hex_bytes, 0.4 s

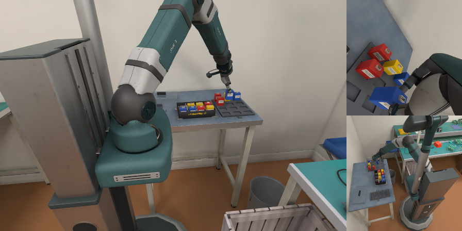R 298 373 927, 38 92 -10, 16 4 99, 12, tips 15 28 124, 15 66 126, 7 44 64. Base. Camera 497, -2 49 87, 100 3 0

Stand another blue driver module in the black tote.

800800800800800800FFF8008008008008008008008008006FF8007FE
